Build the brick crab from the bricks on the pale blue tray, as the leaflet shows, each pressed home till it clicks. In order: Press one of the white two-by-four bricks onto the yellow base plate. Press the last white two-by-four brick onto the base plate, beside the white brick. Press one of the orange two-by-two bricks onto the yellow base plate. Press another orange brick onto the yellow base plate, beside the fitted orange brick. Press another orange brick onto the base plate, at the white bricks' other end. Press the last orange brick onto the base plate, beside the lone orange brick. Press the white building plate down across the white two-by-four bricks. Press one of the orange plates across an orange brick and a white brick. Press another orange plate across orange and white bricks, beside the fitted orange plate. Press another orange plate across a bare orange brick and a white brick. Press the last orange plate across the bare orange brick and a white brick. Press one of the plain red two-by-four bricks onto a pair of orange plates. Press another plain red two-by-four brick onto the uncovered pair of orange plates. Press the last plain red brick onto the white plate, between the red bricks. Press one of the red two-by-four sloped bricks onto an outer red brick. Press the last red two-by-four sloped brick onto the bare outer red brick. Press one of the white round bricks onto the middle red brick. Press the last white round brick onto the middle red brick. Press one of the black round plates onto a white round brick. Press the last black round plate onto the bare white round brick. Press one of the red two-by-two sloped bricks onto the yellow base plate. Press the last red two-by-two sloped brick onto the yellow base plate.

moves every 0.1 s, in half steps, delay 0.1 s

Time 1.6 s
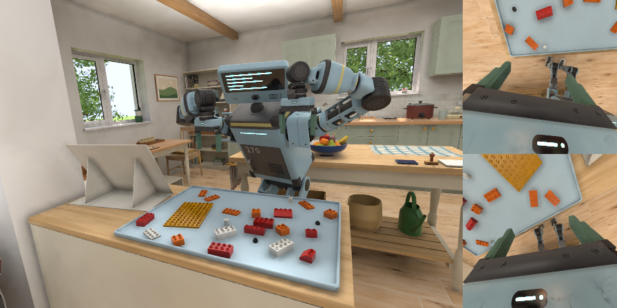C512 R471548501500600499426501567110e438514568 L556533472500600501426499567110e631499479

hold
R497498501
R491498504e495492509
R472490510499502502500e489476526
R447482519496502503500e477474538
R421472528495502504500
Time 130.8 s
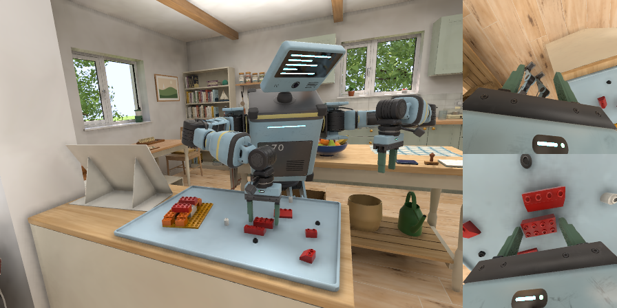C512 R519598431500600500406500533074e461527479 L635569458500600500414500448060e696525503

R500502500500500500460
R500502500500500500490
R500500500500500500490
R497490501500500500490
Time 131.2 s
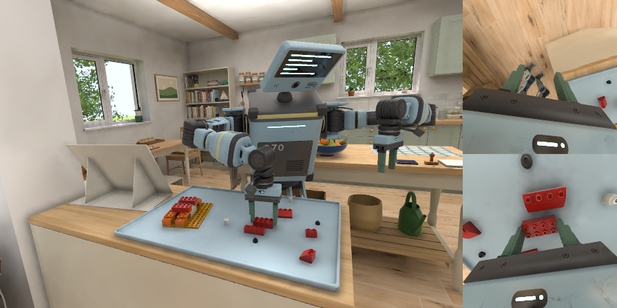C512 R519598431500600499406500533063e461528479 L635569458500600500414500448060e696525503

R488476505
R467454514500498500500
R442438523500496500500
R415436536500494500500
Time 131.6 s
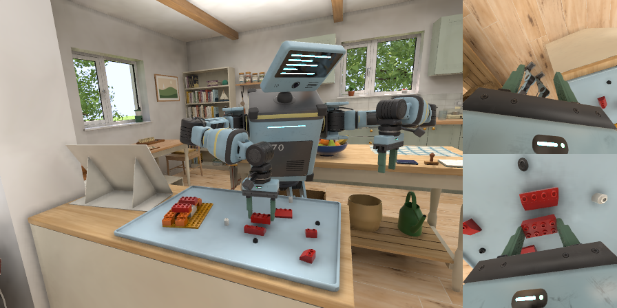C512 R516593432500600499405500532063e458525481 L635569458500600500414500448060e696525503

R397446545501494498500
R388466549503494499500e413484578
R383486549502492501500e419494584
R385498550502492501500e427504586
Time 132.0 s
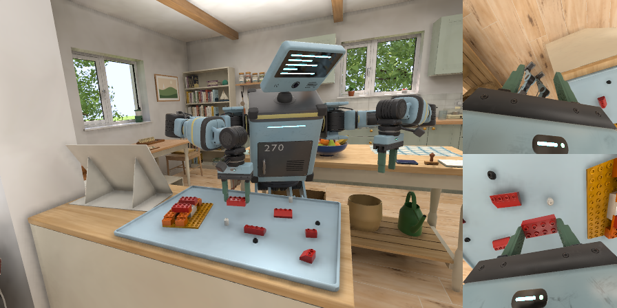C512 R495582441501600499404501528063e440520495 L635569458500600500414500449060e696524504

R385500550502494501500e434510589
R386500548502494501500e442512591
R389502547500492500500e452512590
R400508542500492500500
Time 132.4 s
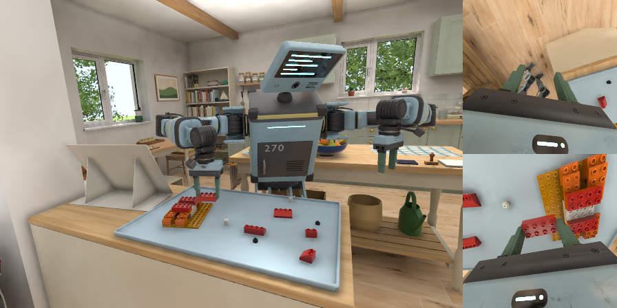C512 R469581451500600499403501523063e425522515 L635569458500600500414500448060e696525503

R418514535
R447514522502498501500
R475510509
R492504502
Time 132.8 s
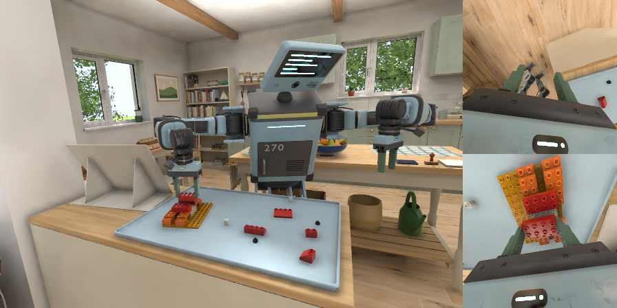C512 R452584459501600499402501519063e419524529 L635569459500600500414500449060e696524504

R497502501
hold
R500500500
hold
R499500497
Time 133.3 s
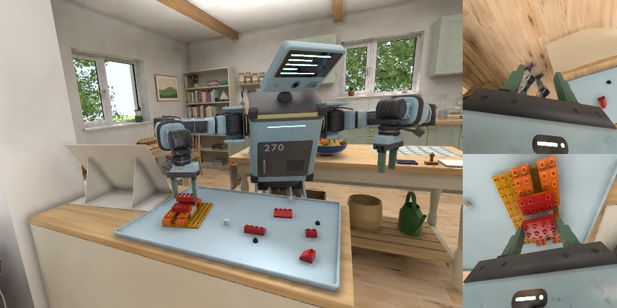C512 R450584459500600500402500519063e419525530 L635569458500600500414500448060e696524504

R497500496
R497502496
R497504496
R498506495499500502500
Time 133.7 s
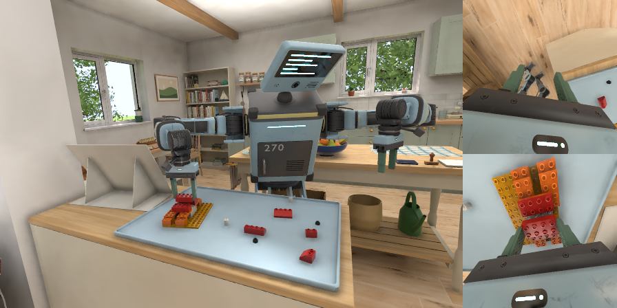C512 R450585459500600500402500519063e419525530 L635569458500600500414500448060e696524503

R498508495
R497508496
R499506497
R498510499498500499500
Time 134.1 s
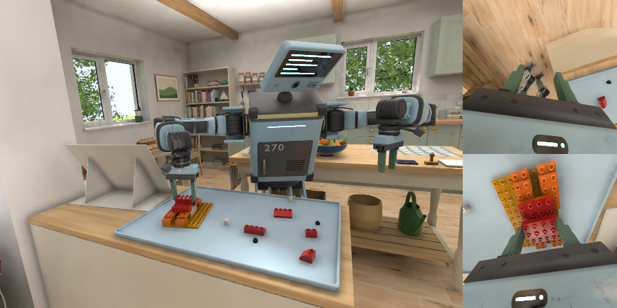C512 R450586458500600499402500519063e419525529 L635569459500600500414500448060e696524503

R500510500
hold
hold
R500500500
hold
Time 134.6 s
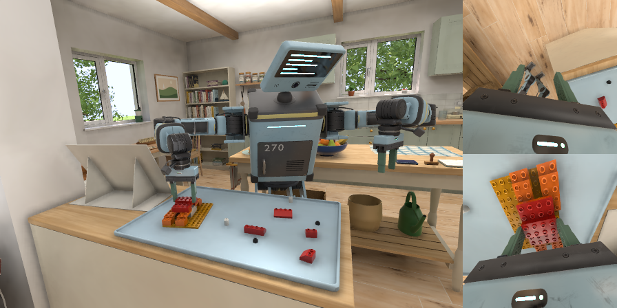C512 R450587458500600499402500519063e419526529 L635569458500600500414500448060e696524503

hold
R500506500
R500510500
R500512500
R500512500
R500514500
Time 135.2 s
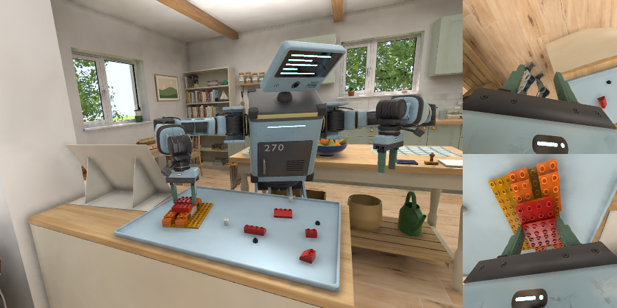C512 R449589458500600499402500519063e419526529 L635569458500600500414500448060e696524503

R500518500
R500524500
R500530500
R500528500
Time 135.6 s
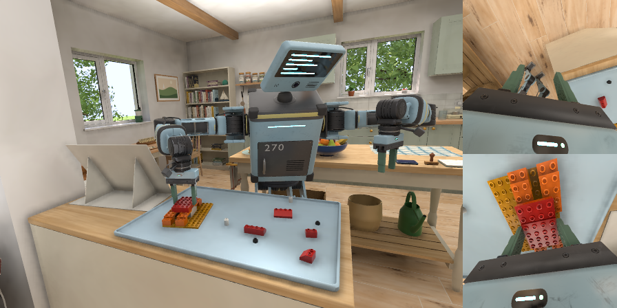C512 R450590458500600498402500519063e419526529 L635569459500600500414500449060e696524503

hold
hold
R499516502
R499508502
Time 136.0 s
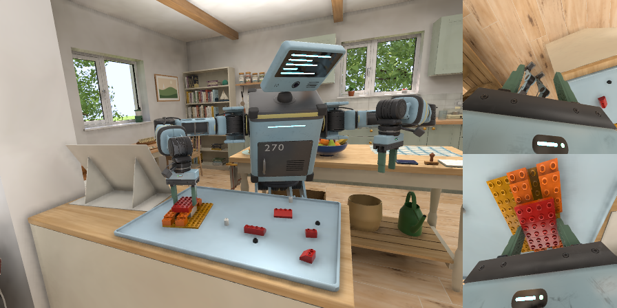C512 R450591458499600498402500519063e419527529 L635569459500600500414500448060e696524503

R500504500
R500502500503500499514
R500502500503500499508
hold
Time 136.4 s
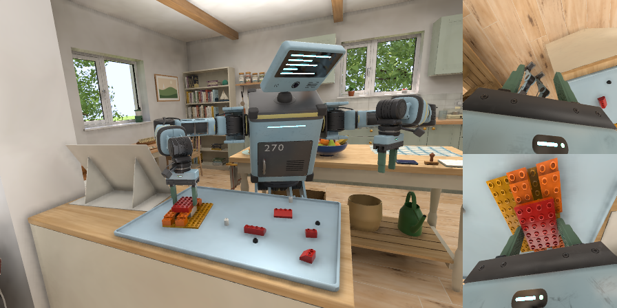C512 R449591458500600499402500519074e419527529 L635569459500600500414500448060e696525503

hold
R502498501
R502488501
R504476500
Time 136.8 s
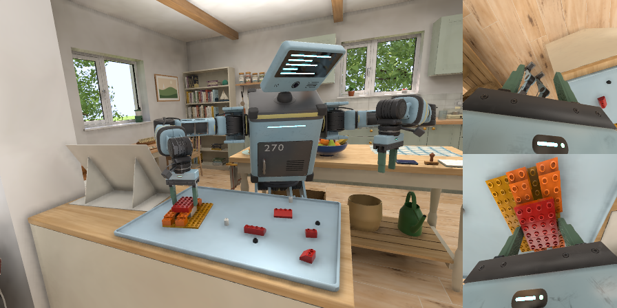C512 R450590458500600499402500519071e419527528 L635569458500600500414500448060e696524503

R520468497
R542466493e507480479
R576476489
R608490485500502500511
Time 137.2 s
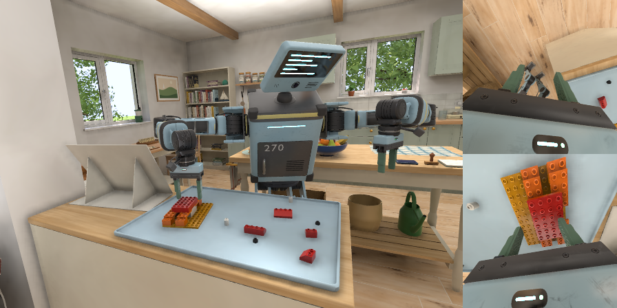C512 R456584457500600499402500519071e420524527 L635569459500600500414500448060e696525503

R625500483
R629502483500502500500e548484415
R629500483
R630500481498502499500
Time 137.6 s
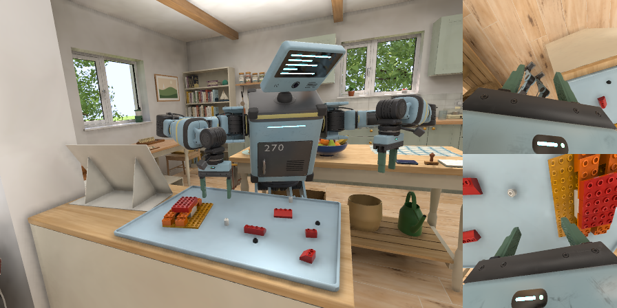C512 R483583453499600499402500521082e428521510 L635569458500600500414500448060e696524503

R632502482
R632502482e586490416
R629506483500502500500
R628516482
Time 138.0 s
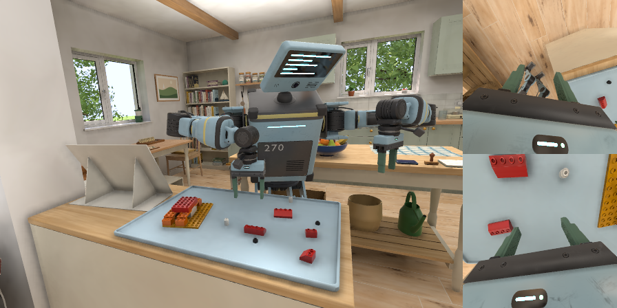C512 R512584449500600499402500522082e444519491 L635569458500600500414500449060e696524503

R616532483
R598546487498500499500
R563538493
R530524495
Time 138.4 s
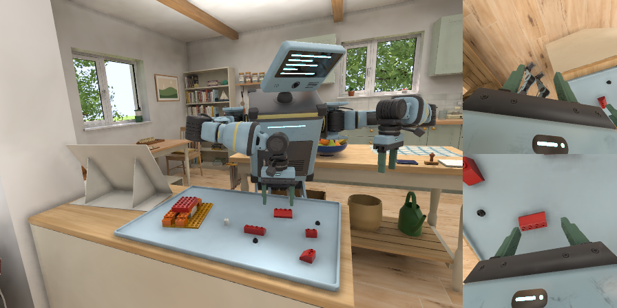C512 R536591446500600499403500522082e465523478 L635569458500600500414500448060e696525503

R508512498e512500495
R501504498
hold
hold
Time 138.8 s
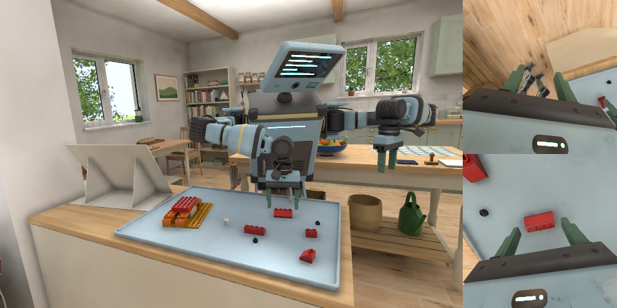C512 R539593446500600498403500523082e469524476 L635569458500600500414500449060e696525503

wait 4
R497500501
hold
hold
hold
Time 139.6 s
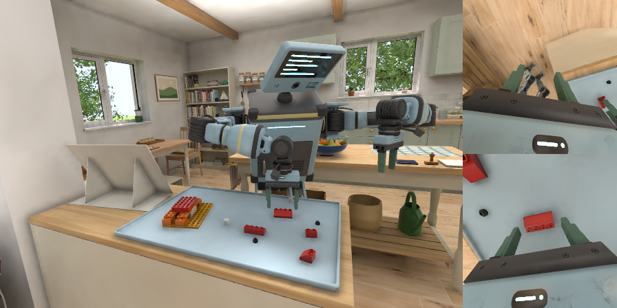C512 R538593446500600498403500522082e468524476 L635569458500600500414500448060e696525503

R503512499
R503524499503502499500
R503528499
R501522498500500500492
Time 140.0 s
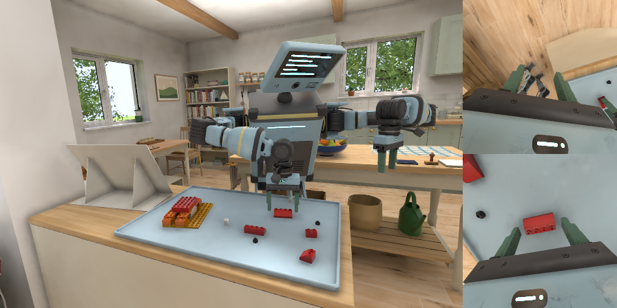C512 R538596446500600500403500523082e469525476 L635569458500600500414500448060e696525503

R500514500
R500508500500500500460
R500502500500500500460
R500500500500500500460
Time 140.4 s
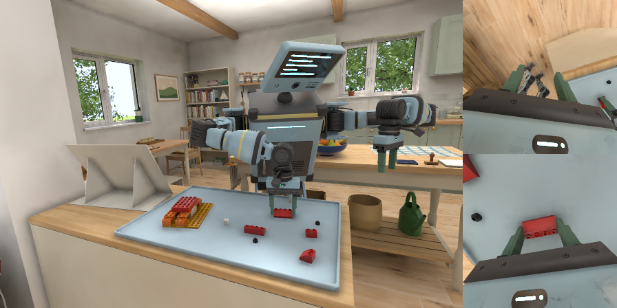C512 R539599446500600499403500523063e469527476 L635569459500600500414500448060e696525503

R500500500500500500490
R500498500500500500490
R498488499500500500490
R493474501
R471452503
R446436503
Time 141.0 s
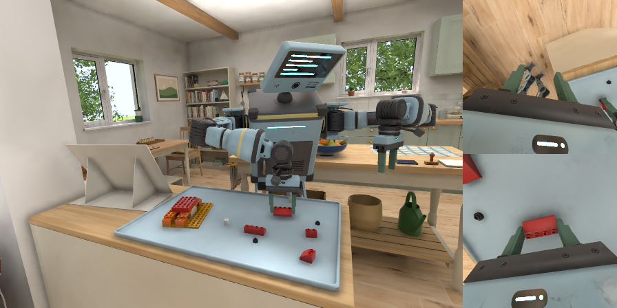C512 R538596446500600499403500523063e468526476 L635569458500600500414500448060e696525503

R411434505500498500500
R387444508e409472556
R375468508e406484565
R371488508502498501500e413496569
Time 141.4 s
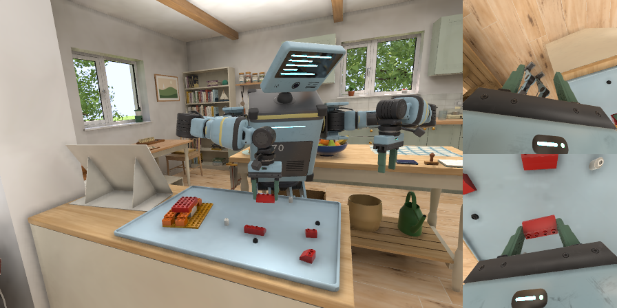C512 R520583447500600499402501522063e453519485 L635569458500600500414500448060e696525503

R371498508e416504576
R371500508500498500500e428508575
R371502508e437508575
R369500507
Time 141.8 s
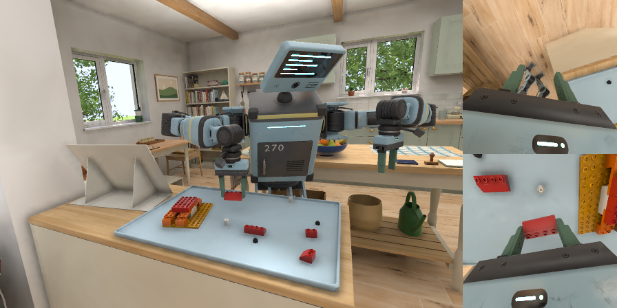C512 R492581449501600499402501521063e435520501 L635569458500600500414500449060e696525503

R371502508
R374502507499498502500
R386504505
R406508506
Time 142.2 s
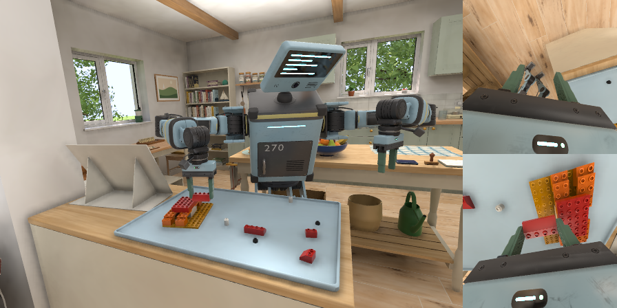C512 R460582450500600498402501520063e422523520 L635569458500600500414500448060e696525503

R439510504
R470508502
R489504499
hold
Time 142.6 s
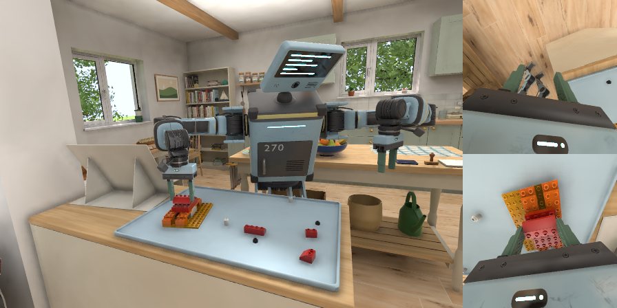C512 R449583451500600498402500520063e421524524 L635569458500600500414500448060e696525503

R500500500
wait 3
R503498499
hold
hold
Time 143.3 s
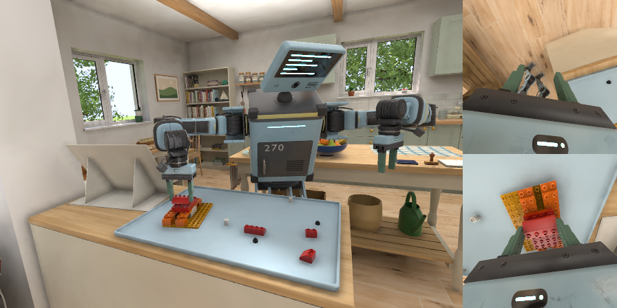C512 R448583451500600498402500520063e421524524 L635569458500600500414500448060e696525503

hold
R499502497
R498506495
R498510495
R497510496
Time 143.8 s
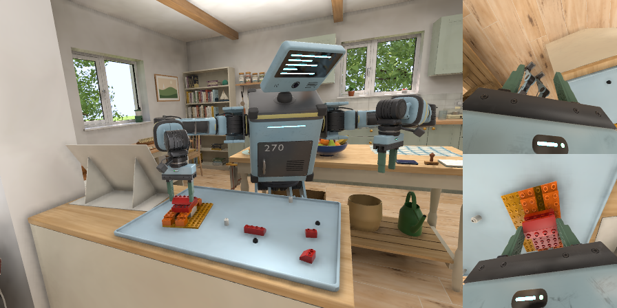C512 R448584450500600498402500520063e421525523 L635569458500600500414500448060e696525503

R499508497
hold
R500502500
R499502502
R499506502
R500512500e500496500
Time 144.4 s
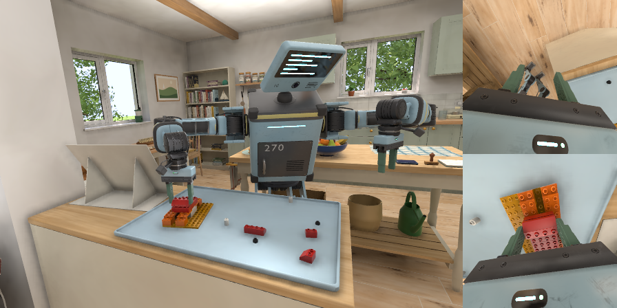C512 R448585450500600498402500520063e421525523 L635569458500600500414500448060e696525503

R500520500
R500528500
R500530500
hold
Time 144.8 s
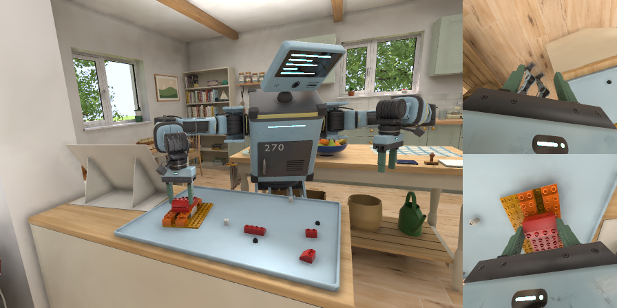C512 R448586450499600498402500520063e421524523 L635569459500600500414500449060e696524503

hold
R500516500
R500508500
R500504500501498498500
R500502500501498498514
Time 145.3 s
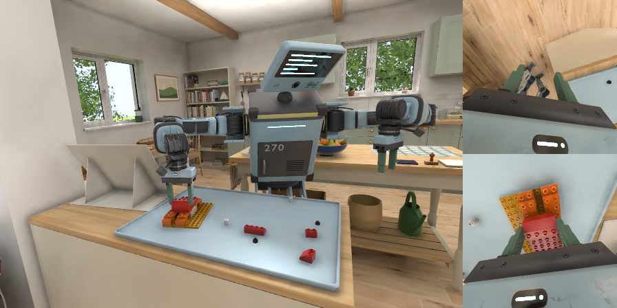C512 R448586450499600498402500520063e421525523 L635569459500600500414500448060e696525503

R500502500501498498508
hold
hold
R502496501
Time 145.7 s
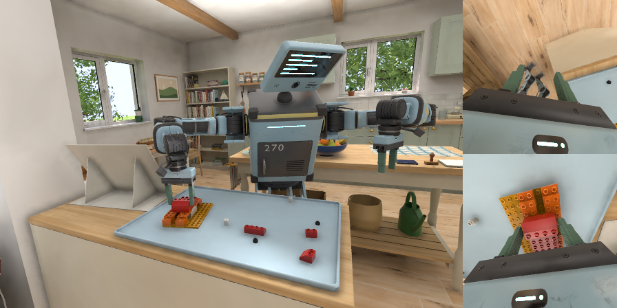C512 R448587450500600498402500519071e421525523 L635569458500600500414500448060e696525503

R500488500
R501478498
R506466497500502500500
R520460492
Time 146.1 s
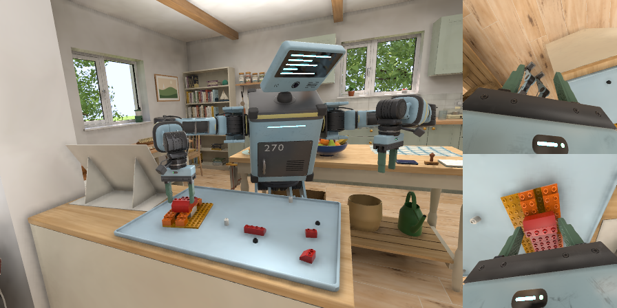C512 R448584450500600498402501519071e421524523 L635569458500600500414500448060e696524503

R550474479502504501500
R578490465502508501511e529484441
R601500454500510500500e543482423
R614500448500510500500
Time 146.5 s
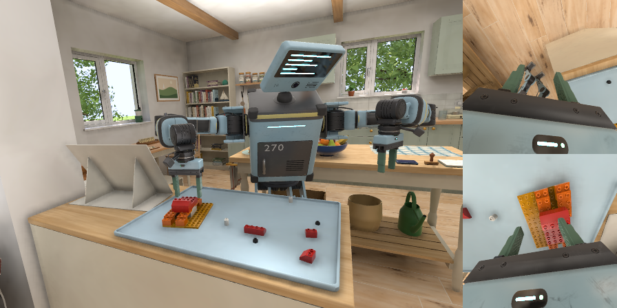C512 R461578444500600499403500524081e427520511 L635569458500600500414500448060e696524503

R619502448500512500500
R621506447500512500500
R621524447500510500500
R619542448500510500500e586512424
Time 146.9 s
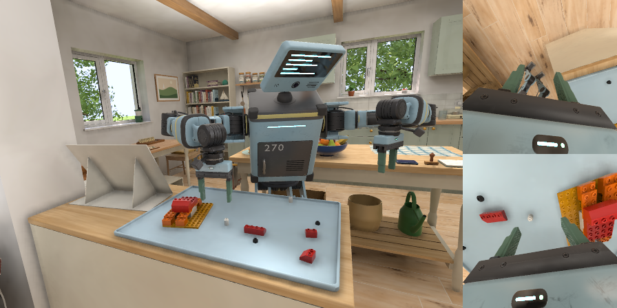C512 R484579434500600499405500531082e439519497 L635569458500600500414500448060e696524503

R605554452498510499500e586518433
R590558460498508499500e575528449
R557546474498506499500e551524468
R528526486
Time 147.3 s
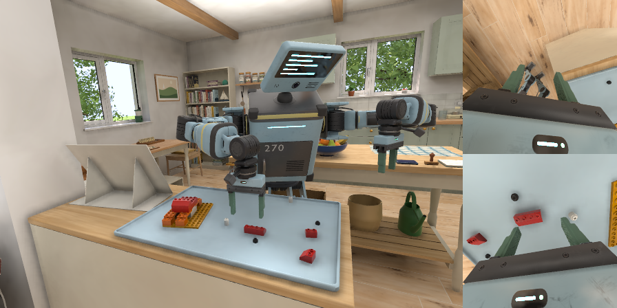C512 R508590424500600500407500538082e457524482 L635569458500600500414500448060e696525503

R509512496
R501504498
hold
hold
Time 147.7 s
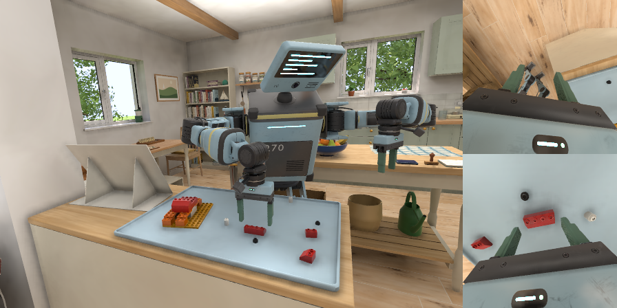C512 R512593422500600499408501539082e461526480 L635569458500600500414500449060e696525503

hold
hold
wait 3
R497512501
R497522501
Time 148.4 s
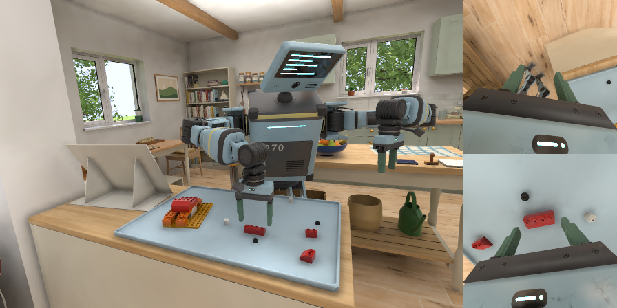C512 R511593422500600499408501539082e461526480 L635569458500600500414500448060e696525503

R500526500
R500522500500500500492
R500516500
R500508500500500500460
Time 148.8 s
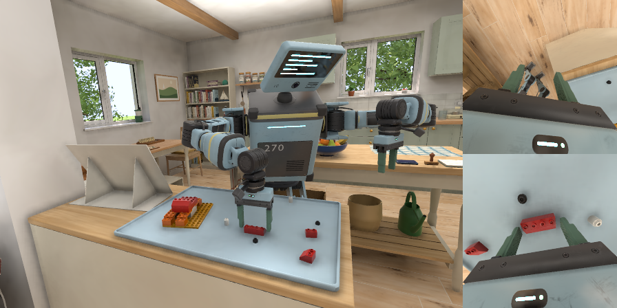C512 R511598422500600499408501539074e461528480 L635569458500600500414500448060e696525503

R500502500500500500460
R500500500500500500460
R500500500500500500490
R500498500500500500490
R499488502500500500490
R495474504
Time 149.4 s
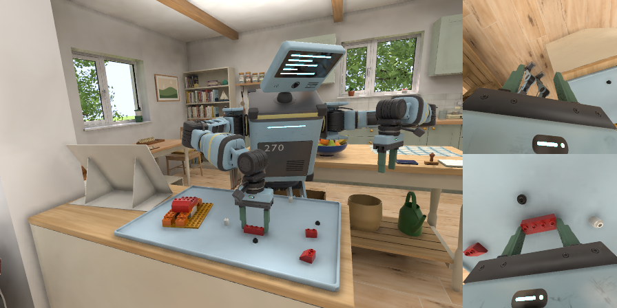C512 R511599422501600499408501539063e461529480 L635569458500600500414500448060e696525503

R478452515500498500500
R456434531500496500500
R431424552500494500500
R411428568502492501500
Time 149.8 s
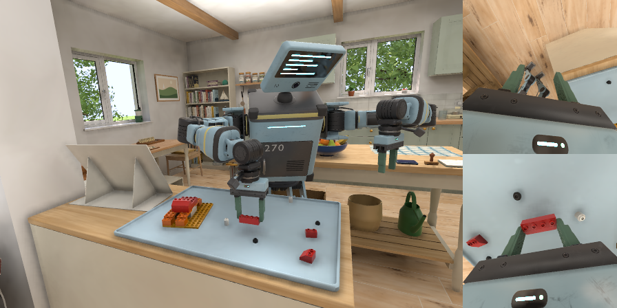C512 R506589426500600499407501537063e455524483 L635569458500600500414500448060e696525503

R402446577503490499500e412470580
R398468580503490499500
R397486579502490501500
R397498579502490501500
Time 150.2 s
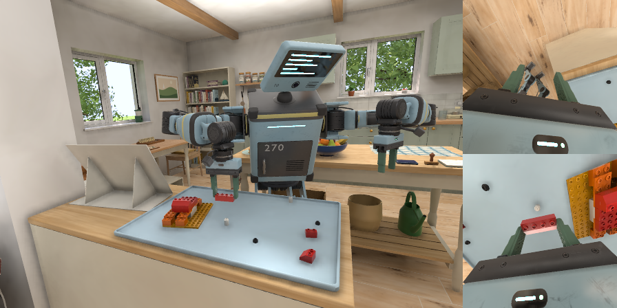C512 R486577441501600498405501531063e435518501 L635569458500600500414500449060e696524504

R396504580502488501500
R399508578500488500500
R411520568500492500500
R426532558502494501500
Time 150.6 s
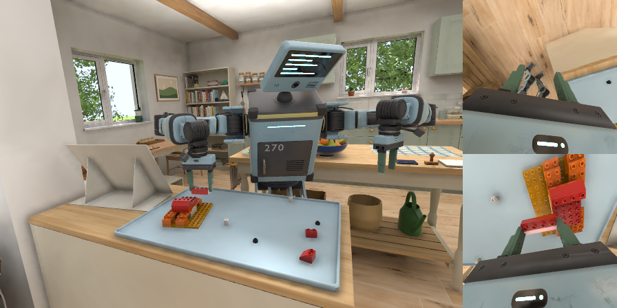C512 R463577458500600498403501523063e421522524 L635569458500600500414500448060e696524504

R452530538502496501500
R476518519
R492508507500498500500
hold
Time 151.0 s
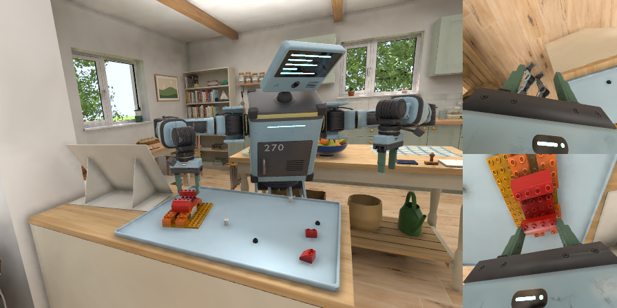C512 R452583467500600499402500520063e417526537 L635569459500600500414500448060e696524504

hold
hold
hold
R501500498
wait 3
R499504497502500501500
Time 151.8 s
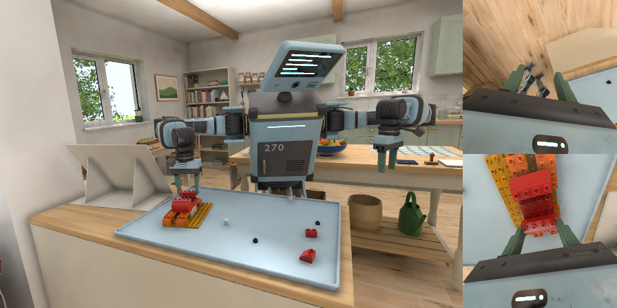C512 R452583467500600499402500519063e417526537 L635569458500600500414500448060e696524503

R498508495
R497510494
R498510495
hold
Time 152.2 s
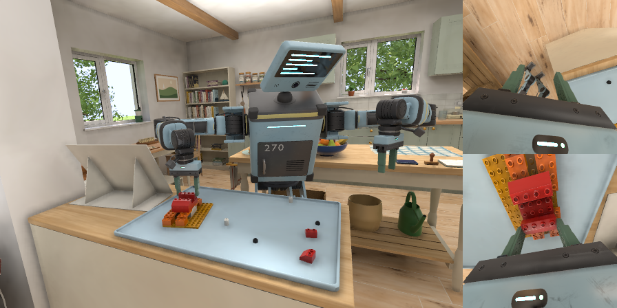C512 R451585466500600499402500519063e417526536 L635569458500600500414500448060e696524503

R501502498
R500502500
R497504501
R497506501
R500512500
